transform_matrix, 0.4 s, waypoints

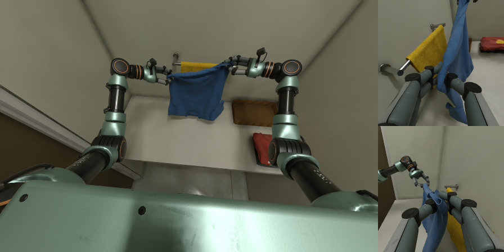R 678 -120 463, 32 94 -10, 94 -30 18, 0, tips 0 -6 146, 12 3 147, -12 6 148. L 679 144 383, 47 -78 -42, -88 -35 -32, 0, tips 0 8 146, 12 -4 148, -12 -4 147. Base. Head 5 57. Camera 125 6 790, 54 5 -84, 9 -100 0
right matrix: -0.135 0.938 0.320 0.678 0.152 -0.299 0.942 -0.120 0.979 0.176 -0.103 0.463; gripper: 0.000; thumb: 0.000 -0.006 0.146; index: 0.012 0.003 0.147; middle: -0.012 0.006 0.148
left matrix: -0.101 -0.879 0.466 0.679 -0.522 -0.352 -0.777 0.144 0.847 -0.322 -0.423 0.383; gripper: 0.000; thumb: 0.000 0.008 0.146; index: 0.012 -0.004 0.148; middle: -0.012 -0.004 0.147
base: 0.000 0.000 0.000
head: 0.087 0.995

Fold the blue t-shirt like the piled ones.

right matrix: -0.163 0.914 0.371 0.717 0.187 -0.341 0.921 -0.118 0.969 0.220 -0.115 0.448; thumb: 0.000 0.025 0.126; index: 0.012 -0.021 0.133; middle: -0.012 -0.021 0.133
left matrix: -0.137 -0.825 0.548 0.717 -0.562 -0.391 -0.729 0.149 0.816 -0.407 -0.410 0.369; thumb: 0.000 -0.023 0.126; index: 0.012 0.023 0.133; middle: -0.012 0.018 0.134
